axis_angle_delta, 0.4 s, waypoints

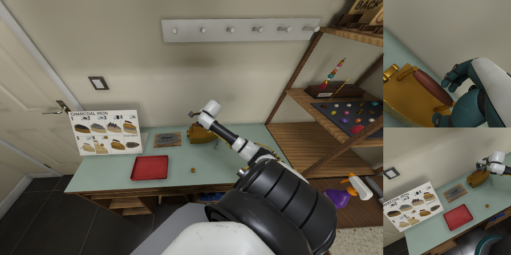R 450 -508 194, 0 -8 -100, 86 -50 4, 43, tips 15 17 124, 24 76 125, 6 76 125, -10 40 66, -22 39 60. Base. Camera 51 -59 761, 53 -46 -72, -66 -75 0

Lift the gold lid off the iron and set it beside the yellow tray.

position: 3.3 -1.2 -1.6; rotation: 0.52 -0.06 -0.85 8.6; gripper: 3.1; thumb: 0.0 0.6 -0.1; index: -0.1 -0.4 -0.1; middle: 0.0 -0.4 -0.1; ring: 0.0 0.0 -0.1; little: 0.1 0.0 -0.1
base: 0.0 0.0 0.0
